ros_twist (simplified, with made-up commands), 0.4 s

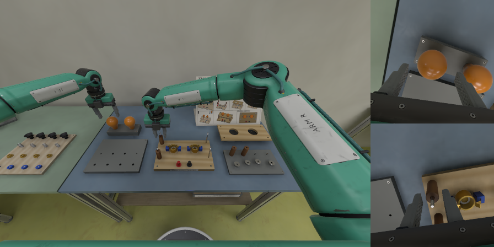R 565 129 84, 0 0 -100, 1 -100 0, 34. L 668 419 129, 0 0 -100, 17 -99 0, 79. Base. Head 0 42. Camera 140 3 552, 74 0 -67, 0 -100 0

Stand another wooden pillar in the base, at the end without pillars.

right_twist: {linear: {x: -0.008, y: -0.051, z: 0.160}, angular: {x: 0.00, y: 0.00, z: 0.00}}
right_gripper: {position: 0.034}
left_twist: {linear: {x: 0.000, y: 0.000, z: 0.000}, angular: {x: 0.00, y: 0.00, z: 0.00}}
left_gripper: {position: 0.079}
cmd_vel: {linear: {x: 0.000, y: 0.000}, angular: {z: 0.000}}
head: {pan: 0.00, tilt: 0.00}
